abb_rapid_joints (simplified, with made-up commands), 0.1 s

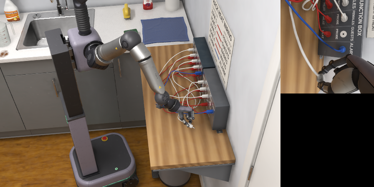R joints 149 34 -52 102 -65 30 -3, 379 -586 91, 8 -57 -82, 99 14 0, 0, tips 11 30 103, 22 47 105, 6 37 55, -8 34 48. Torso joints 846. Base. Camera -174 -1566 1328, 23 70 -68, 93 -35 -5
MoveAbsJ [149.1,33.7,-52.4,101.9,-65.3,29.6,-2.6], v10, fine, tool0;
g_MoveTo 0.0;
Set_thumb [10.5,29.6,103.4];
Set_index [22.0,47.2,105.4];
Set_middle [5.6,37.0,54.6];
Set_ring [-8.1,33.8,48.5];
Set_torso [845.7];
Set_base [0.0,0.0,0.0];

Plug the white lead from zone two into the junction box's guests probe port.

MoveAbsJ [152.6,34.4,-54.5,100.3,-85.4,37.3,3.7], v150, fine, tool0;
Set_thumb [19.5,44.6,97.4];
Set_index [17.0,29.1,96.4];
Set_middle [5.6,38.0,52.6];
Set_ring [-8.1,34.6,47.7];
Set_base [0.1,0.0,0.0];
